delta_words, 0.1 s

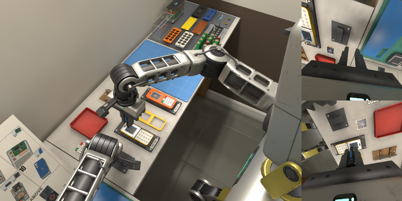R -58 647 411, -1 100 0, -84 0 54, 16. L -118 698 274, -10 98 18, -47 11 -88, 20. Base. Camera 759, 2 79 61, 100 -3 0

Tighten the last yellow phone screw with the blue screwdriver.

R right 4 down 1 near 2 ccw 30 close 16 L right 0 B500500500
